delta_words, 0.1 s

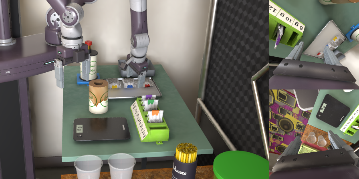R -183 512 1152, 0 100 0, 72 0 69, 94. L 33 666 1535, -5 94 34, -61 -30 74, 71. Base. Camera 793, 2 42 91, 100 -5 0

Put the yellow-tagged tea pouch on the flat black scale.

R right 0 tipaway 0 L left 19 down 8 away 38 cw 19 tipleft 9 close 1 B500500500
